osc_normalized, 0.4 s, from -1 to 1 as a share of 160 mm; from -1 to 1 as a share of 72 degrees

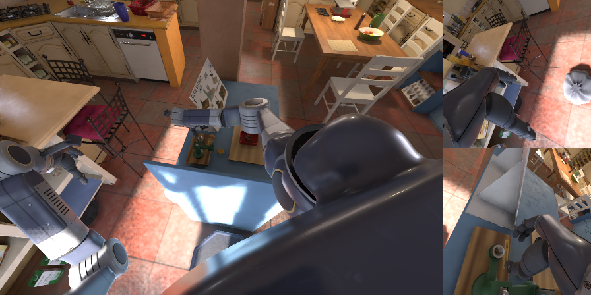R 617 -269 1005, -3 -2 -100, 48 -88 1, 47, tips 15 16 124, 24 78 126, 6 78 125, -10 40 64, -22 40 57. L 545 189 1209, 0 0 -100, -100 0 0, 96, tips 15 12 123, 21 -106 124, 4 -106 125, -13 -107 122, -28 -104 102. Base. Head -36 56. Camera 93 -43 1663, 46 -33 -83, -58 -81 0

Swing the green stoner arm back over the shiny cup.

[-0.234, 0.182, 0.056, -0.155, 0.209, 0.165, 0.02, 0.000, 0.000, 0.000, 0.000, 0.000, 0.000, 0.000, 0.000, 0.000, 0.000, -0.001, 0.006, 0.000, 0.000, 0.000, 0.002, 0.003, -0.001, 0.000, 0.000, 0.000, -1.00, 0.000, 0.000, 0.000, 0.000, 0.000, 0.000, 0.000, 0.000, 0.000, 0.000, 0.000, 0.000, 0.000, 0.000, 0.000, 0.000, 0.000, 0.000, 0.000, 0.000]
